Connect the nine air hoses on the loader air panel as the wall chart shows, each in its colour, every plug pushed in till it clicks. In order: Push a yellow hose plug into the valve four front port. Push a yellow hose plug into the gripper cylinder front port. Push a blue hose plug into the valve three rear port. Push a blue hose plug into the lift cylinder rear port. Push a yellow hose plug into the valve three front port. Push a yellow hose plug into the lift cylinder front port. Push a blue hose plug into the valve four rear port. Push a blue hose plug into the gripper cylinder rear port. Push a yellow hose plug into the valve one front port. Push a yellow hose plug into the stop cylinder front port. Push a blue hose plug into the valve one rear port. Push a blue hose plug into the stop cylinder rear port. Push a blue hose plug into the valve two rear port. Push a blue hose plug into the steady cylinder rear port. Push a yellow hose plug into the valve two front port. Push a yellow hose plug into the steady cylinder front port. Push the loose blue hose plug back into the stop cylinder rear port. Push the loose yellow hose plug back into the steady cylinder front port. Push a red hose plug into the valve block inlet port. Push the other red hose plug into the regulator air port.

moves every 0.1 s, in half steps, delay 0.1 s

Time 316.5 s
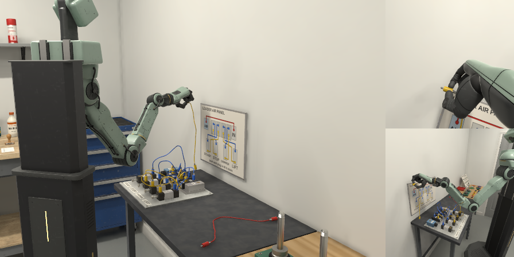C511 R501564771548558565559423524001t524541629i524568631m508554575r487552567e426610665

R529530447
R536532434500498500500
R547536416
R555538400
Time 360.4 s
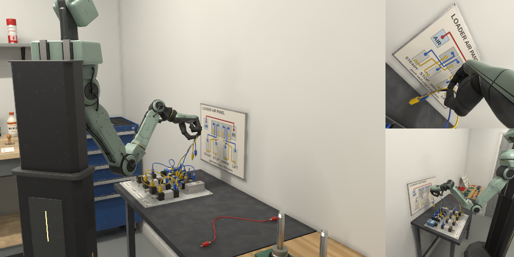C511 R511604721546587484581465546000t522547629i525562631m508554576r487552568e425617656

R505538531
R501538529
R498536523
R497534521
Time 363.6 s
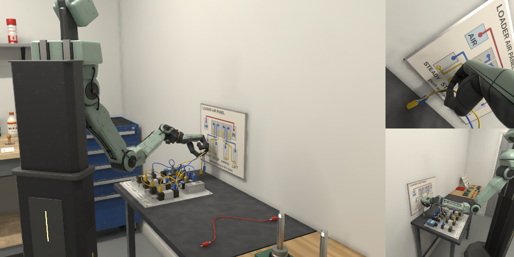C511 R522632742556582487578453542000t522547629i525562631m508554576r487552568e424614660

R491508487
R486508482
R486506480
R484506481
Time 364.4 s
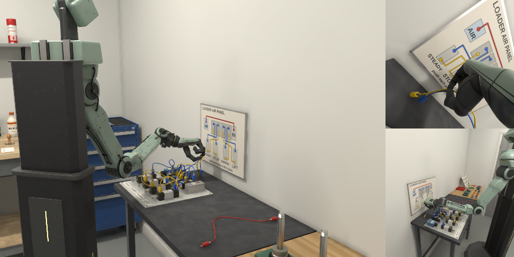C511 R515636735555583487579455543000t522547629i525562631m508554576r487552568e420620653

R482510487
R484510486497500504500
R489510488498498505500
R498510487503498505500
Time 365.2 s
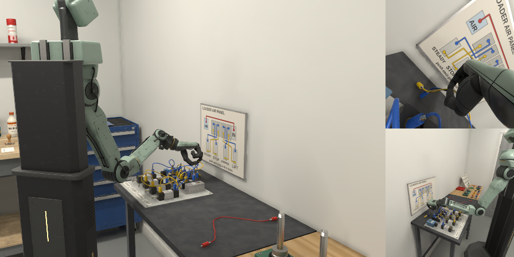C511 R513640730548587489581461544000t522547629i525562631m508554576r487552568e419622647

R524516481510498511500
R524516481508498512500
R524518481509496513500
R524520481510496515500
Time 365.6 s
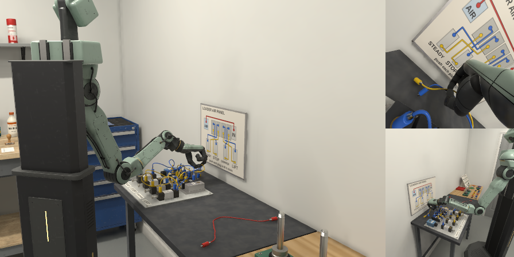C511 R518644726540592497584465543000t522547629i525562631m508554576r487552568e422623644

R522520482510498515500
R521522485510498515500
R520524486511498517500
R520524486511498517500
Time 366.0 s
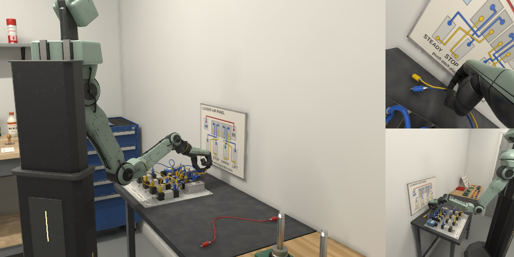C511 R523649722528596504586473542000t522547629i525562631m508554576r487552568e426623641

R522524486511498517500
R520524487511498517500
R517524489511496517500
R515526490512496519500
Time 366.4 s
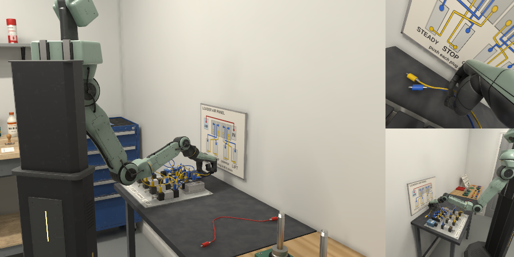C511 R526654720517598512589480542000t522547629i525562631m508554576r487552568e429622640

R515524490512496519500
R511522490511496517500
R508518494507496514500
R507512496505498509500
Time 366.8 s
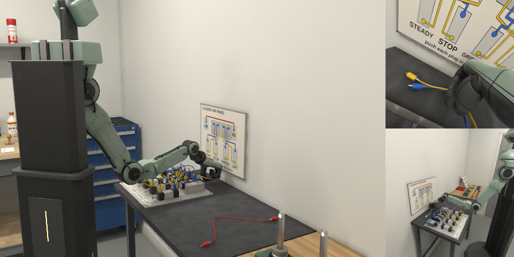C511 R529660718501598521589490544000t522547629i525562631m508554576r487552568e435620638

hold
hold
hold
Ri503486490
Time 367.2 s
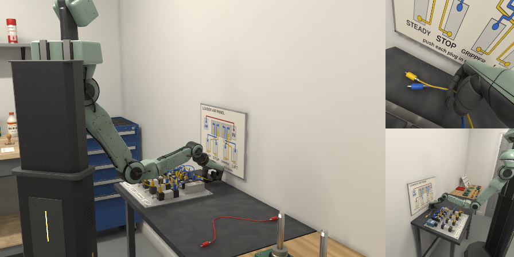C511 R529661718498597523589492544000t522547629i525562631m508554576r487552568e436620638

Rt501506495i501496494m500500502r500499503
Rt501492500i499512499m500499509r500499506
Rt500483499i497521500m500499513r500497511
Rt500482500i497522501
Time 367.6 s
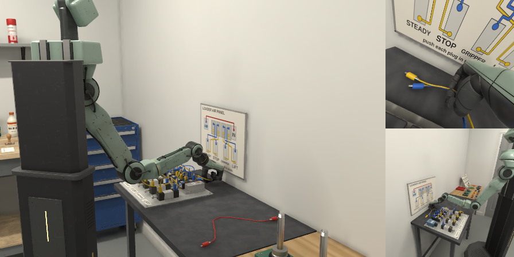C511 R529661718498597522589492544003t522540628i524573630m508552584r487550574e436620638

Rt500486500
Rt500494501i499504500
Rt500498501
Ri500499500
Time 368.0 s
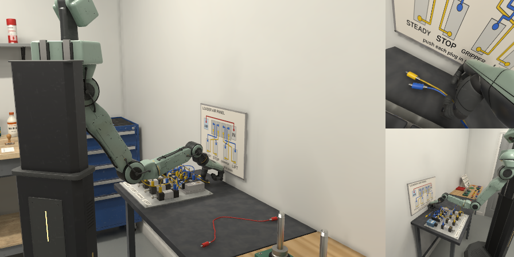C511 R529661718498597522589492544023t522527629i522585631m508553589r487548579e436620638

R497500499
hold
R497498499
R497498499
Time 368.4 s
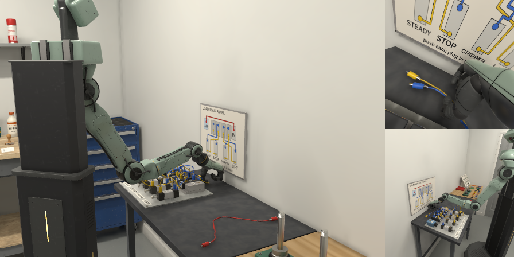C511 R529661718498597522589492544022t522527629i522585631m508553589r487548579e435620638

R497498499501500502500
R497494499
R496484502504502503500
R492478506505504504500
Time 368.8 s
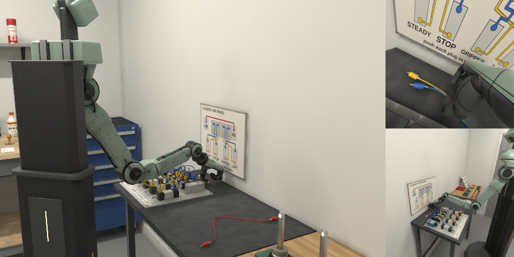C511 R528660718497597524590492543022t522527629i522585631m508553589r487548579e435620638

R489470514505506506500
R486464521507508510500t500502500i500498500
R481466530511512512500t500505500i500495500
R475472540514518513500
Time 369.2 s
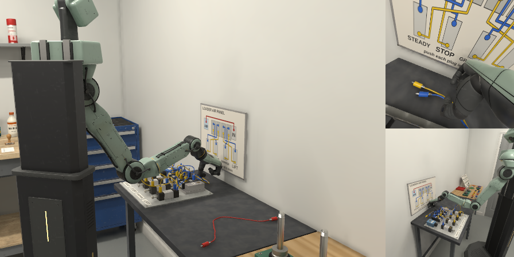C511 R524652723492595530593496536020t522529629i523583631m508553589r487548579e435619640

R471484549515522512500i500495500
R468498552516524510500t500502500
R468516548514524506500
R472528541513520504500t500498500i500499500
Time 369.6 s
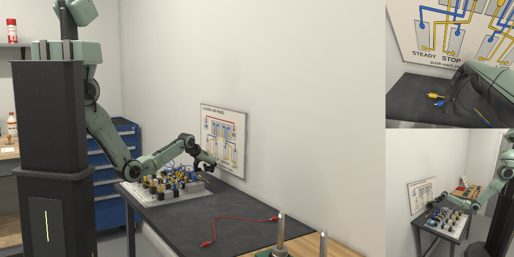C511 R518652734492590543598500519013t522533629i523578631m508553589r487548579e432620643

R480534531510514502500t500501499i500497499m500500499r500500499
R487534518507510501500t500501500i500501500m499500500r500500501
R495526507i500499499r500500501
R499518503i500502500m500500501r500500501
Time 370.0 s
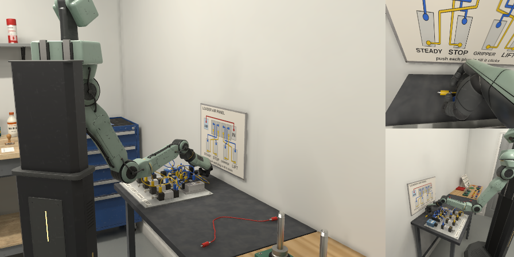C511 R515658739494587548599501511013t522534629i523578630m508553589r487548579e429621643

R500508500
hold
hold
R500504509485494497500
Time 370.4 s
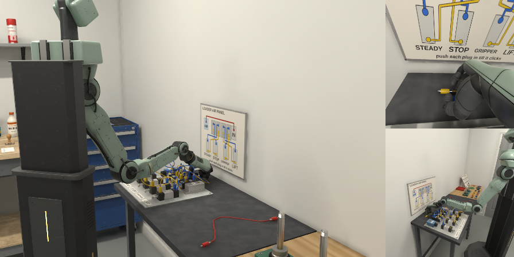C511 R515660739494587548599501511013t522534629i523579630m508553590r487548580e428621643

R500508518468488494500
R502512521462488492500
R503518519463488494500t500502500i500499500
R501518511479492497500t500501500i499500500
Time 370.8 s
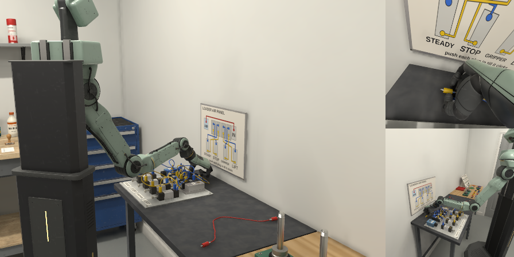C511 R515663742495597524598500520013t522534629i523579630m508553590r487548580e433615653

R499512503493498499500t500504499i500497499m500500498r500500498
Rt500501500i500499500m499500500r500500499
Rt500503500i500496500
Ri500496501m500500501r500500501
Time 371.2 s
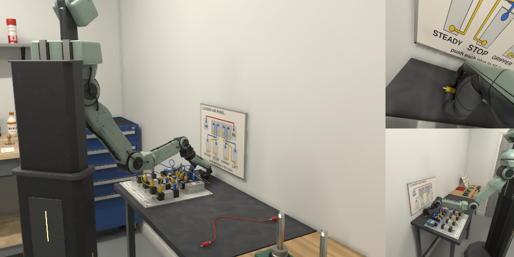C511 R515665742495598520598500521009t522537628i523577630m507552589r487548579e433614654

hold
R500504500t500502500i501495500
Ri501495500
Rt500502500
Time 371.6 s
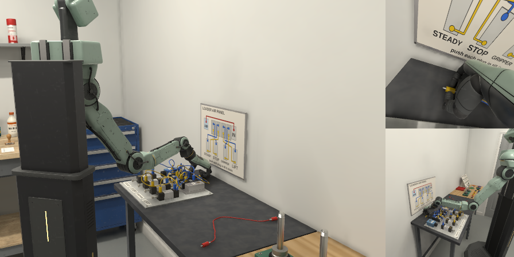C511 R515665742495598521598500521003t522539628i524571630m508552589r487548580e433614654

Rt500502501i500496501
Rt500502499i500496498m500500499r500500499
Rt501508496i502492495m500500496r500500496
Rt502513493i503488492
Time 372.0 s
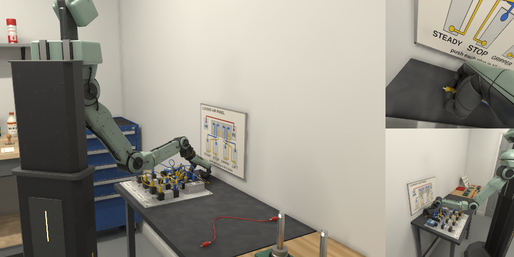C511 R515665742495598521598500521001t523540628i525569630m508552588r487548578e433614654

R501502502t501512494m500500496r500500496
R500496504504502500500t501513495i501488494m500500496r500500497
R499492512511504499500t501511496i500489496m500500496r500500497
R500494527521510496500t501506498i500494498m500500496r500500497
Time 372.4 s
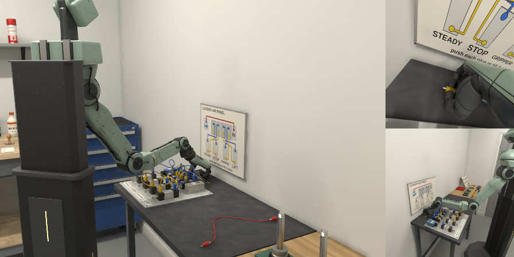C511 R515664743495597523598500520000t522541627i525568629m508553583r487549574e433614654

R500498536528514497500t501504498i501495498m500500496r500501497
R499504530524510499500t501505498i501494497m500500496r500501497
R499506521515506499500i501495498m500500498r500500498
R500504509509504500500t500502499i500498499m500500501r500499501
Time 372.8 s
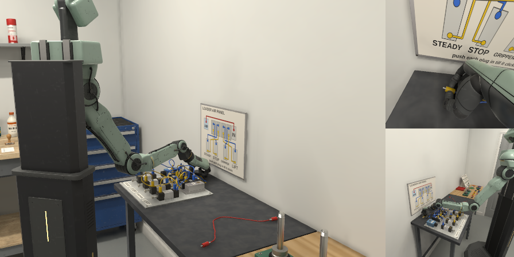C511 R515664751499592540599496511001t523540628i524568630m508553578r487549570e431615654

Rt499500500i500501500m500500503
R500502500500500500500t500499500
Ri500501500r500500501
Rt500499500
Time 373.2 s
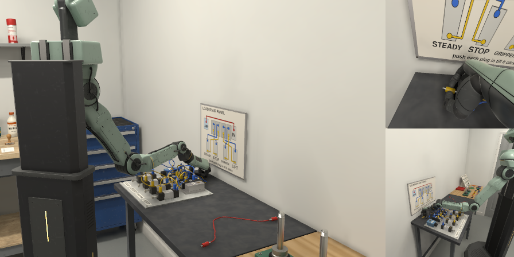C511 R515664751500591541599496511003t522540628i524570631m508553581r487548572e431615654

Rt500497500i500503499
Rt500492500i499509499m500500503r500500502
Rt500491501i499509499m500500505r500500505
Rt499491502i499506501m500500506r500500506
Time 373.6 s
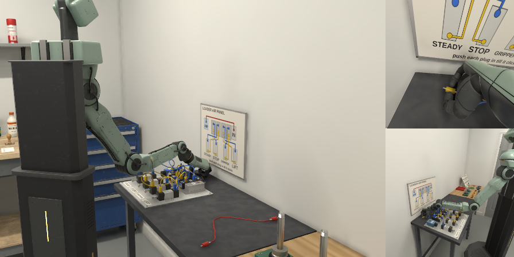C511 R515664751500591541599496511012t523534627i524578630m508552584r487548574e431615654

Ri499501501m500500505r500500505
Ri500499501
Ri500499500m500500502
R497500499500502496500r500500501
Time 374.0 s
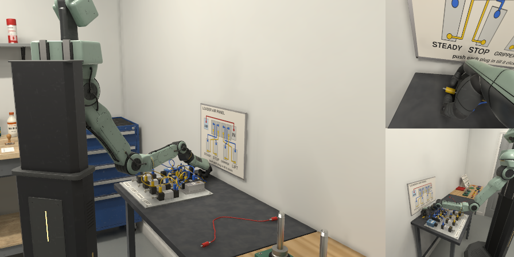C511 R516664751499591541599496511016t523530628i523579631m508552588r487548579e432615654

R497494499501504493500t499499502m500500501
R496484497500504487500t499500501
R499476494500502482500t500501500
R501482484496492493500t500504499
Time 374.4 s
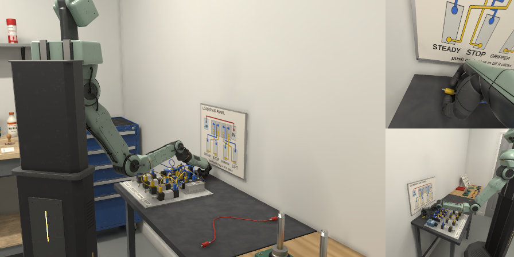C511 R515661750509591541599486508017t522530630i523579631m508552589r487548580e428617652

R505490475489478505500t500504499
R510494470488468513500
R509496469490460516500
R509496469495456516500
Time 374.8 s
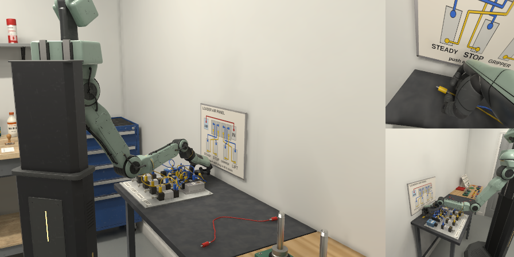C511 R516660744494594534595495531013t522533629i523579631m508552589r487548580e433617649

R507496470498452514500
R506498468500450513500
R509496469504450512500
R509498469511450512500
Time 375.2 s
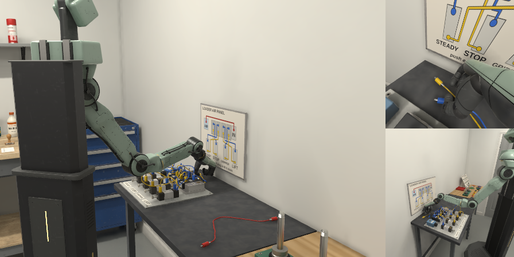C511 R516659738475593528580503560013t522534629i523579631m508552589r487548580e440614647

R508498471515452512500
R507502478513464509500
R504504487510480506500
R501502493506492504500
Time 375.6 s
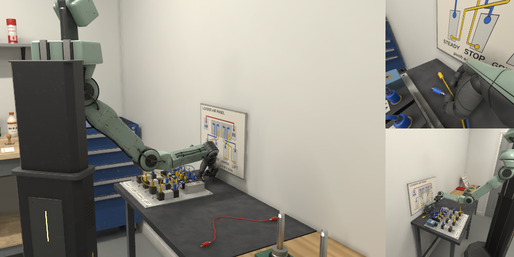C511 R517660732460588527556501583013t522534629i523579631m508552589r487548580e453607645

hold
hold
hold
R495502503500502500500
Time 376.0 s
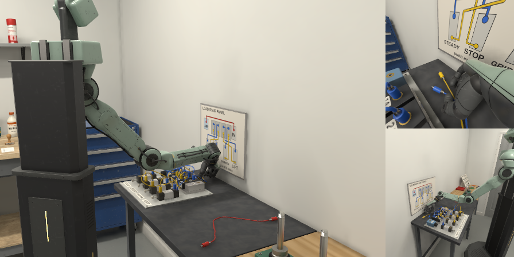C511 R517659732459587528556500583013t522534629i523579631m508552589r487548580e454607644

R489500505499506498500
R482500509499512498500
R479498511500516500500
R481500507501514502500
